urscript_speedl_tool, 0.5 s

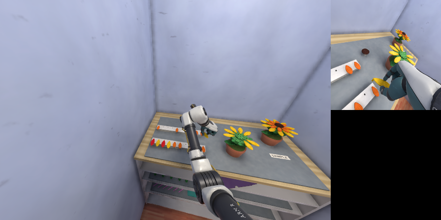R 263 509 528, -3 99 11, 98 1 20, 8, tips 15 31 124, 16 62 125, 7 45 66, -10 42 59, -21 40 54. Base. Head -10 31. Camera 678, 0 53 85, 100 0 0

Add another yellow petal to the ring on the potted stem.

speedl(in_tool([-0.082, 0.274, -0.096, 0.09, -0.11, -1.11]), a=5)
rq_move(255)
set_thumb([0.000, 0.000, 0.000])
set_index([0.000, 0.000, 0.000])
set_middle([0.000, 0.000, 0.000])
set_ring([0.000, 0.000, 0.000])
set_little([0.000, 0.000, 0.000])
set_base([0.000, 0.000, 0.000])
set_head([0.00, 0.00])
